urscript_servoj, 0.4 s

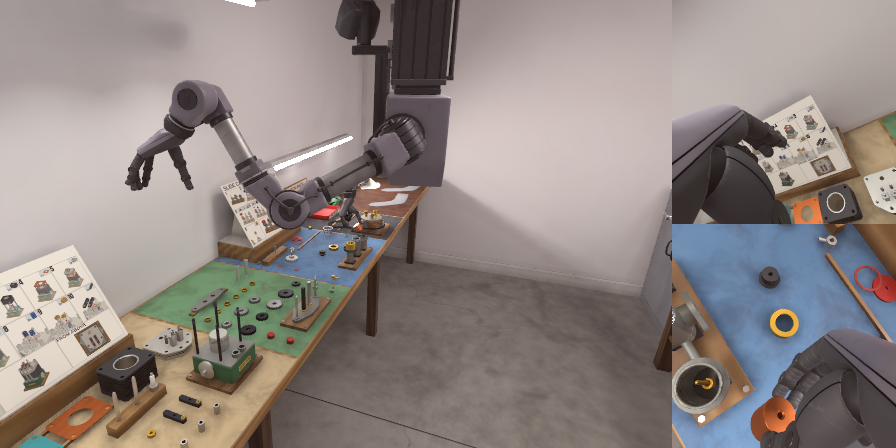R joints -36 68 99 69 -57 -1, 213 -551 927, -60 1 -80, 79 16 -59, 29, tips 15 24 125, 22 68 125, 5 68 125, -12 42 58, -28 40 53. L joints 56 26 95 27 -114 3, 593 425 1370, 0 0 -100, -100 0 0, 96, tips 15 12 123, 26 -105 124, 5 -106 125, -16 -106 122, -40 -102 103. Torso joints 789. Base. Camera 76 1305 1618, 12 -93 -35, -99 -13 0
servoj([-0.6298, 1.1793, 1.7294, 1.2078, -0.9941, -0.0209]) # right
rq_move(178) # right
set_thumb([0.015, 0.024, 0.125]) # right
set_index([0.022, 0.068, 0.125]) # right
set_middle([0.005, 0.068, 0.125]) # right
set_ring([-0.012, 0.042, 0.058]) # right
set_little([-0.028, 0.040, 0.053]) # right
servoj([0.9830, 0.4625, 1.6660, 0.4793, -1.9926, 0.0463]) # left
rq_move(0) # left
set_thumb([0.015, 0.012, 0.123]) # left
set_index([0.026, -0.105, 0.124]) # left
set_middle([0.005, -0.106, 0.125]) # left
set_ring([-0.016, -0.106, 0.122]) # left
set_little([-0.040, -0.102, 0.103]) # left
set_torso([0.789])
set_base([0.000, 0.000, 0.0000])

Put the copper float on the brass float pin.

servoj([-0.7302, 1.0730, 2.0469, 0.5654, -1.3305, 0.9539]) # right
rq_move(218) # right
set_thumb([0.015, 0.032, 0.123]) # right
set_index([0.022, 0.063, 0.125]) # right
set_middle([0.005, 0.064, 0.124]) # right
set_ring([-0.012, 0.042, 0.057]) # right
set_little([-0.027, 0.040, 0.052]) # right
servoj([0.9837, 0.4634, 1.6654, 0.4801, -1.9927, 0.0459]) # left
